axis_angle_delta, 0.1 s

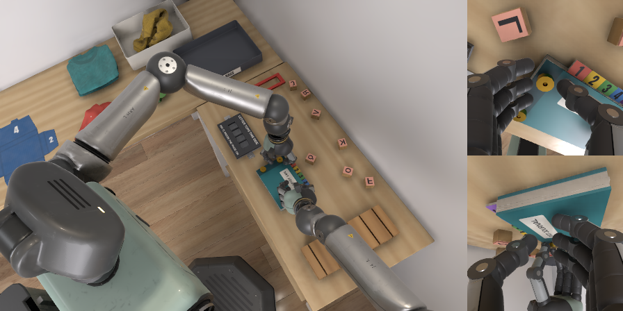R 506 -37 854, 39 55 -74, -82 57 -2, 16, tips 0 -18 145, 23 16 147, 0 16 146, -23 16 147. L 565 70 844, 0 0 -100, 19 -98 0, 26, tips 0 23 145, 23 -21 146, 0 -21 146, -23 -20 147. Base. Camera 191 -289 1892, 24 41 -88, 68 -72 -15

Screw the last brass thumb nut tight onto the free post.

right position: -0.1 -0.2 -0.8; rotation: -1.00 -0.06 0.03 0.5; thumb: 0.0 0.0 0.0; index: 0.0 0.6 0.3; middle: 0.0 0.0 0.0; ring: 0.0 0.0 0.0
left position: 0.0 0.0 -0.1; rotation: 0.01 -0.01 1.00 28.6; gripper: 2.6; thumb: 0.0 0.0 0.1; index: 0.0 0.0 0.0; middle: 0.0 0.0 0.0; ring: 0.0 0.0 0.0
base: 0.0 0.0 0.0
